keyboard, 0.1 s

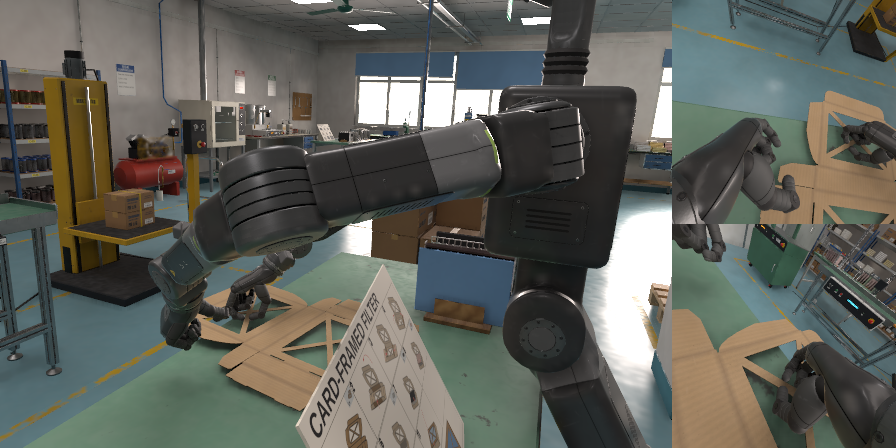R -193 489 1031, -2 99 -15, -100 -3 -8, 1, tips 18 34 106, 19 57 108, 7 44 66, -10 40 59, -21 40 53. L -227 405 829, 47 62 63, 86 -50 -14, 28, tips 16 -17 107, 16 -77 107, 6 -43 75, -10 -40 66, -21 -39 59. Base. Camera 502, 1 23 97, 100 -4 0

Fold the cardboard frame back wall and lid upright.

R> r4 i1 j1 x1
